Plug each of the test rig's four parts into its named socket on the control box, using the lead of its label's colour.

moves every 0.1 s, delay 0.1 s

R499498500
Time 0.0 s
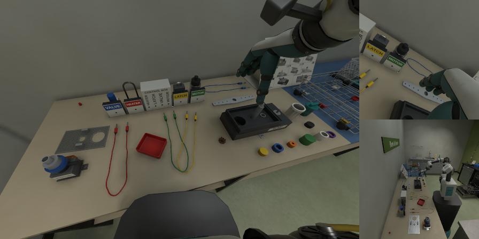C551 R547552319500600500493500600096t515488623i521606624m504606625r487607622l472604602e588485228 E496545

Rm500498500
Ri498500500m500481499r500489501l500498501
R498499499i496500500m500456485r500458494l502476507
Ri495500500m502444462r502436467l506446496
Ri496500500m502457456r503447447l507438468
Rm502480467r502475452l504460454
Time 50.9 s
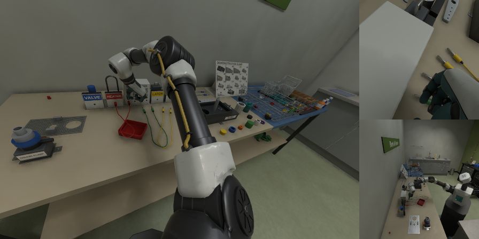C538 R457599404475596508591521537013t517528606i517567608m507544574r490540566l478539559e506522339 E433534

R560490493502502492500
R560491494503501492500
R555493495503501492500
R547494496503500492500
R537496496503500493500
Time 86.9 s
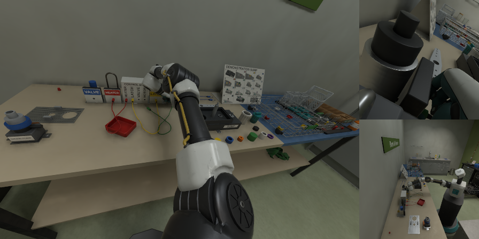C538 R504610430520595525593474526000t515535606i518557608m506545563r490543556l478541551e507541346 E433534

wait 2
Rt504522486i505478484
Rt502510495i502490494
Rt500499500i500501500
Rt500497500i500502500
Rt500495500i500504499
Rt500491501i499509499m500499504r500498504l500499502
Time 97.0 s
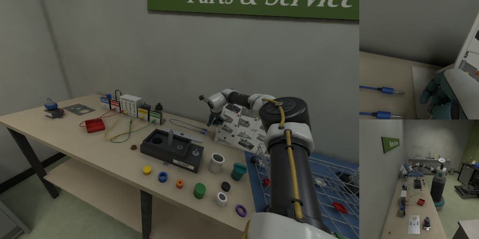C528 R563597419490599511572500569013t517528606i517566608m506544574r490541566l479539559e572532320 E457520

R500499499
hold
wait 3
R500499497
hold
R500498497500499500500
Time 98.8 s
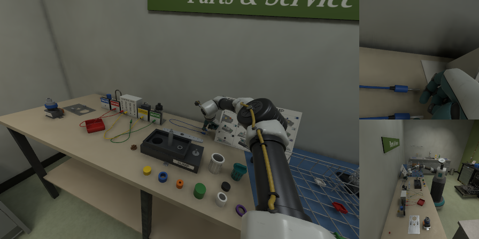C528 R558612424490599514582500557013t517528606i517566608m506544574r490541566l479539559e558539329 E457520

R498519500
R500511498
R500505498
hold
hold
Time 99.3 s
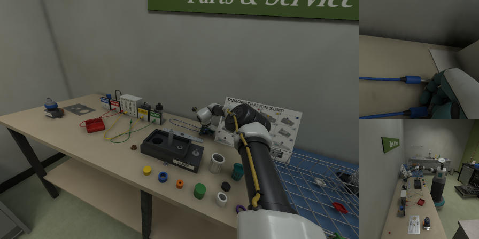C528 R557620426490598515583500555013t517528606i517566608m506544574r490541566l479539559e555543331 E457520

hold
Rt500505500i500495500
hold
Ri500495500
Ri501495500
Rt500498500i500499500
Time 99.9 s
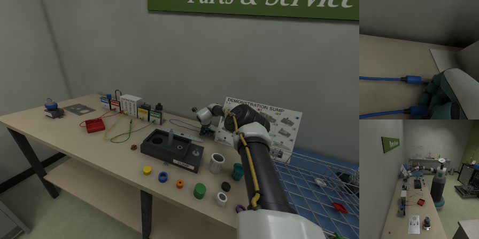C528 R557620426490598515583500555006t517532607i518562608m506544574r490541566l479539559e556543331 E457520

Rt501507496i502491495m500500499r500500499l500500499
Rt502517490i503483488m500500497r500500497l500500497
Rt503524485i505478484
Ri504481487m500500497r500500497
Rt503523486i503479486m500500497r500500497l501501498
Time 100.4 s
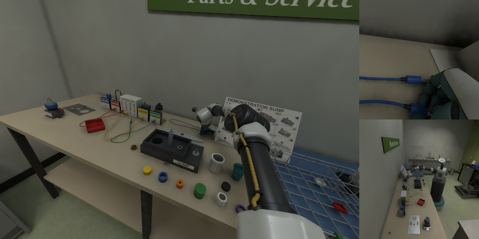C528 R557620426490598515583500555001t518535604i520557606m506544571r490540563l479539557e556543331 E457520

Rm500500497l501501498
Ri505478485m500500497r500500497l501501498
Rm500500497r500500497l500500498
hold
Rm500500497r500501497l500500498
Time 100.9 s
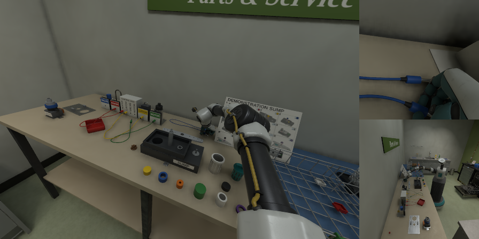C528 R557620426490598515583500555000t518536605i519558607m507544567r490541560l479541554e556543331 E457520

hold
R500494497500501500500
R500488498m500501498r499501499l500501499
R499477499501503499500
R499464500503506498500
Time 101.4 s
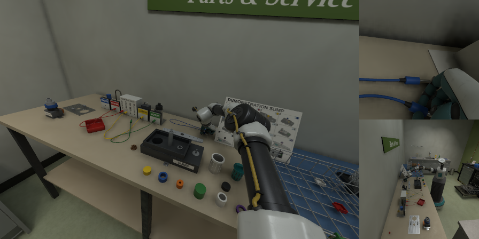C528 R557619426490598514584500555000t518536605i518558607m507544564r490541557l479541552e556542330 E457520

R499451500505511497500i505477483r500501499
R500442499507516497500
R501436499510520496500
R502435498512522496500
R502436498514522498500
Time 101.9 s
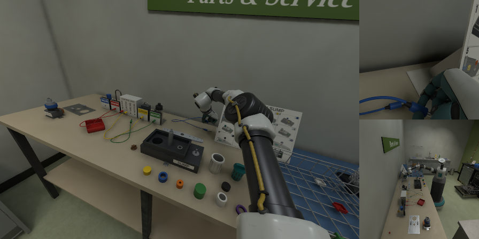C528 R558591427501596528595490530000t519536605i519558607m507545563r490543556l478541551e549531328 E457520

R502436498515520500500
R502436498516517502500
R502436497518515504500
R503437497519512505500
R503437497520509506500
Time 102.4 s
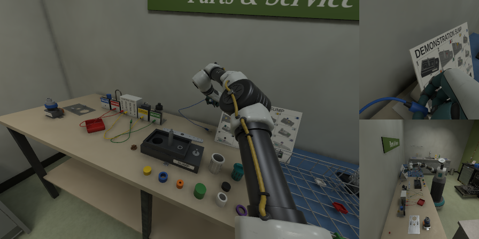C528 R559561428511586550599489498000t519536605i519558607m507545563r490543556l478541551e545524325 E457520

R503439497521506507500
R504439497522503507500
R504439497523500506500
R504438497524497504500
R503438497524495503500
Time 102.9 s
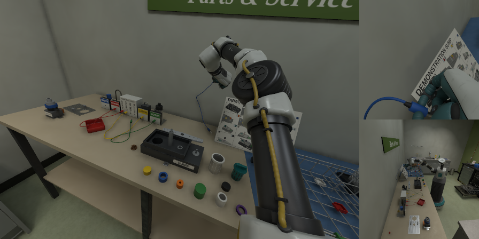C528 R561526429507559580599505488000t519536605i519558607m507545563r490543556l478541551e550511316 E457520

R503439498524493502500
R503440498524492501500
R503440499525491501500
R503440499525490501500
R503441499524490500500
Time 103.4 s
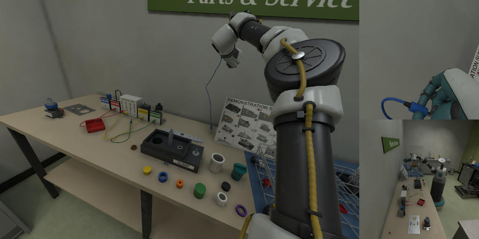C528 R562493430493520598599510505000t519536605i519558607m507545563r490543556l478541551e558504307 E457520

R503444498523491500500
R503449498522492501500
R502452498521493501500
R502455497520494500500
R501458495519496500500
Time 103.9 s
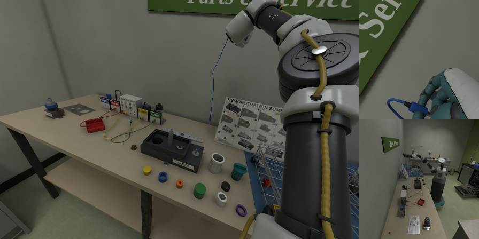C528 R563465430478482596597505523000t519536605i519558607m507545563r490543556l478541551e557504307 E457520

R501461492517498500500
R499468491514499500500
R499476491510500501500
R499485493506500501500
R499493494
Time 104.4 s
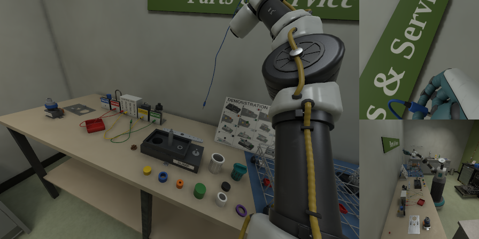C528 R563449427475460588596499527000t519536605i519558607m507545563r490543556l478541551e552504309 E457520

R499497494501499501500
R498498492500498502500
R497498490499497503500
R495497488499496504500
R494496486499495505500
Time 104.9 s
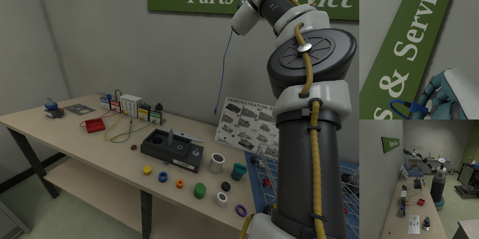C528 R562448425474458587595502530000t519536605i519558607m507545563r490543556l478541551e556501305 E457520

R492496483498493505500
R491497480498493505500
R490497478498492505500
R488496477499492505500
R488496476499492505500
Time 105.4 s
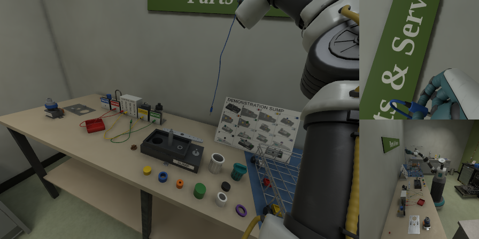C528 R558447417468458585591511540000t519536605i519558607m507545563r490543556l478541551e562498297 E457520

R488496474499492505500
R488496473499492505500
R488497472499492504500
R488498472499492503500
R489498473500493503500
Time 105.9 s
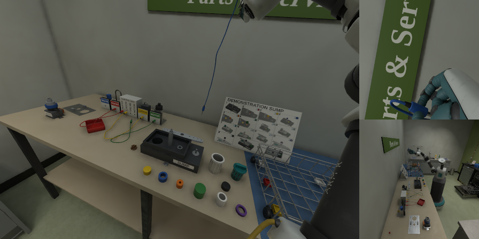C528 R551446405460457581583520552000t519536605i519558607m507545563r490543556l478541551e572496287 E457520

R490498475500494503500
R491498479500495502500
R492499483500495502500
R494499487
R496499490500498501500
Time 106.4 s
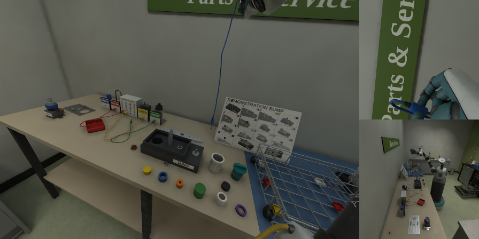C528 R546446393454455576576524560000t519536605i519558607m507545563r490543556l478541551e579497279 E457520

R498498493
R499498496500499500500
hold
hold
hold
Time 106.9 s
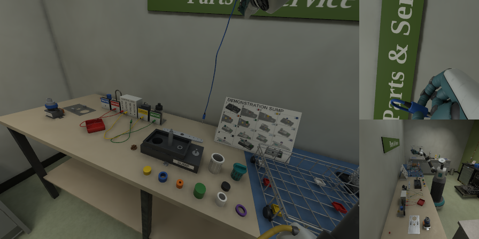C528 R545446391453455576575524561000t519536605i519558607m507545563r490543556l478541551e580497278 E457520

hold
B501501500
B504502500
B508504500
B513507500
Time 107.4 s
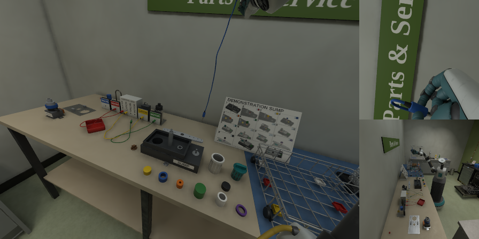C528 R545446391453455576575525561000t519536605i519558607m507545563r490543556l478541551e579497278 E457520

B517510500
B520511501
B523513501
B527515501
B531517500
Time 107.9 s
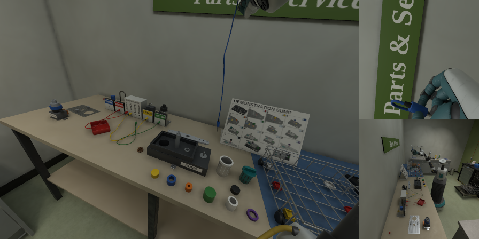C528 R545446391453455576575524561000t519536605i519558607m507545563r490543556l478541551e578497279 E457520

B534519500
B538521501
B541523501
B543524501
B546526501
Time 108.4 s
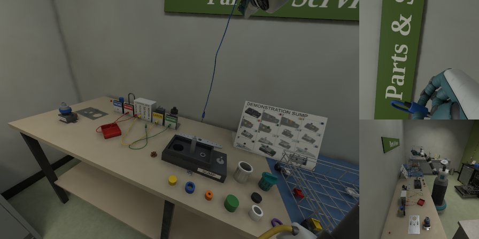C528 R545446391453455576575524561000t519536605i519558607m507545563r490543556l478541551e577497279 E457520

B548527501
B551528501
B552529501
B554530501
B555530501
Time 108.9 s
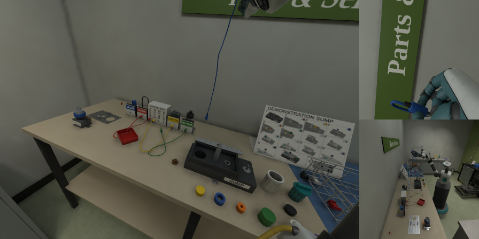C528 R545446391453455576575524561000t519536605i519558607m507545563r490543556l478541551e577497279 E457520

B556531501
B556531501
B557532501
B557532501
B557532501
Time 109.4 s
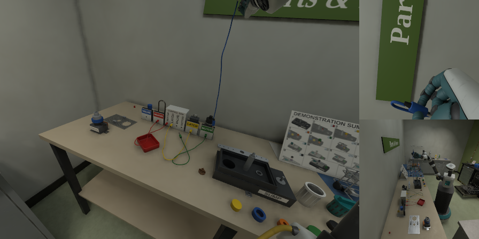C528 R545446391453455576575524561000t519536605i519558607m507545563r490543556l478541551e576497279 E457520

B557531501
B556531501
B555531501
B554530501
B553529501
